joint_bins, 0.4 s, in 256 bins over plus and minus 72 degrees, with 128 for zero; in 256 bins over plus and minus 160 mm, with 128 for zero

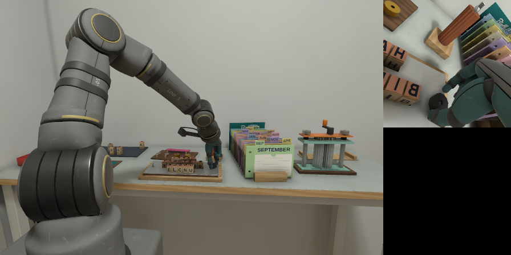R joints -18 26 -53 114 66 23 -58, 484 -202 35, 0 0 -100, 92 -40 0, 20, tips 12 16 105, 13 61 105, 6 36 62. Torso joints 441. Base. Camera -204 -217 292, 97 13 -18, 13 -99 -2

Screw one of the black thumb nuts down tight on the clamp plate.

127 134 128 122 126 130 135 33 128 130 128 128 128 128 128 128 128 128 128 128 128
